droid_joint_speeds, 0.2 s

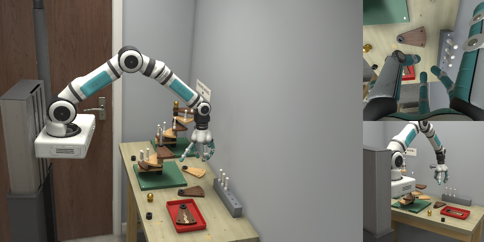R joints -9 46 83 -7 47 59, 695 75 189, 8 -8 -99, 70 -70 11, 33, tips 0 -24 146, 113 -37 129, 15 20 146, -14 20 146, -113 -36 129. Torso joints 799. Base. Camera 409 -1472 1017, 10 92 -38, 99 -8 7

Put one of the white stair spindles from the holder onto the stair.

[0.23, 0.51, -0.74, 0.18, 0.00, -1.90, 0.83, 0.000, 0.005, 0.010, 0.008, -0.002, -0.008, -0.006, -0.002, 0.009, 0.001, -0.003, 0.009, -0.006, -0.002, -0.013, 0.000, 0.000, 0.000, 0.00]
